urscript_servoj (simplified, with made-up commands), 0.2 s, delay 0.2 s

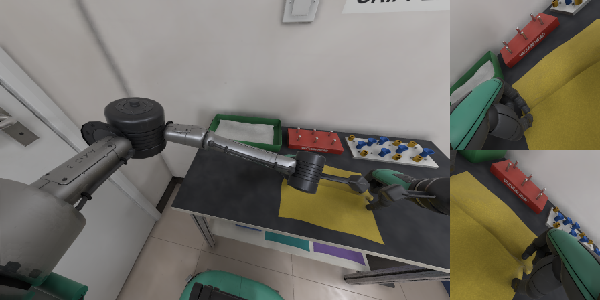R joints 103 89 -111 128 -132 47 -130, 459 -305 16, 1 0 -100, 100 9 1, 24, tips 15 17 125, 14 68 127, 7 44 74, -10 41 66, -21 39 59. L joints 94 11 -101 104 42 -82 97, 468 -97 13, 1 -1 -100, -100 7 -1, 0, tips 16 -41 121, 17 -57 123, 6 -45 63, -10 -42 56, -22 -42 51. Torso joints 182. Base. Head 14 35. Camera 171 22 445, 66 20 -73, 24 -97 -5
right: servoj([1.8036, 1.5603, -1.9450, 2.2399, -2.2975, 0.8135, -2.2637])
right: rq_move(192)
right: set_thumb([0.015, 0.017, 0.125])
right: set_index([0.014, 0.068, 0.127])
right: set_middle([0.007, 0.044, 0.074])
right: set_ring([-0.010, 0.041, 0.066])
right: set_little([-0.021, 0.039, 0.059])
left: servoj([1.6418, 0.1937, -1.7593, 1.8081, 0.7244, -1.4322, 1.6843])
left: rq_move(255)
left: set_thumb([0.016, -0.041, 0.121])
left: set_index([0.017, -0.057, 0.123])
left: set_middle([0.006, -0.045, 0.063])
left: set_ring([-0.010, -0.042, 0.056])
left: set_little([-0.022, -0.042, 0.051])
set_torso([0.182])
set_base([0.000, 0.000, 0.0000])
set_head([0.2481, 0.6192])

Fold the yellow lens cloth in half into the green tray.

right: servoj([1.7992, 1.5571, -1.9503, 2.2349, -2.2896, 0.8160, -2.2681])
right: rq_move(236)
right: set_thumb([0.015, 0.018, 0.125])
right: set_index([0.016, 0.054, 0.126])
right: set_middle([0.006, 0.044, 0.073])
right: set_little([-0.021, 0.040, 0.059])
left: servoj([1.6373, 0.1889, -1.7625, 1.7998, 0.7299, -1.4308, 1.6800])
left: set_thumb([0.018, -0.053, 0.118])
left: set_index([0.019, -0.043, 0.118])
left: set_middle([0.006, -0.044, 0.063])
left: set_ring([-0.010, -0.043, 0.056])
set_base([0.000, 0.000, -0.0003])
